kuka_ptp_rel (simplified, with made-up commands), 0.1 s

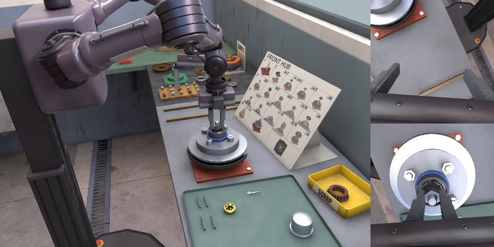R joints 111 27 -121 103 -65 14 -99, 460 -113 155, 0 0 -100, 99 -14 0, 23. L joints 111 44 -118 105 -64 29 30, 434 143 189, -18 -30 -94, -84 54 0, 110. Torso joints 818. Base. Camera 199 -1010 705, 15 85 -50, 98 -21 -7

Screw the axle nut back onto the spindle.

R: PTP_REL {A1 -1.10, A2 0.48, A3 1.37, A4 -0.25, A5 -1.15, A6 -0.68, A7 11.23}
R: GRIP(13.0)
